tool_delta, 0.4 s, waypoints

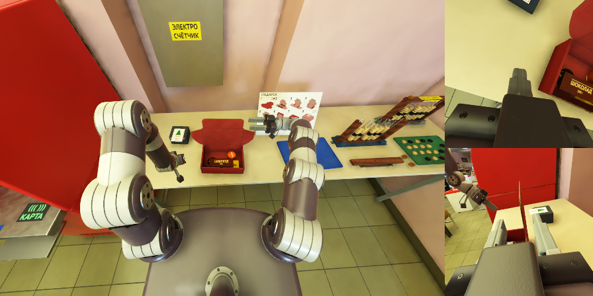R 154 570 566, -100 0 1, 1 -1 100, 45. L -234 687 412, -6 82 57, 97 -9 24, 0. Base. Head 0 54. Camera 853, 0 81 58, 100 0 0

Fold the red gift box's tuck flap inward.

R501501499501500501500 L498595534482506516501 B500500500 E498497
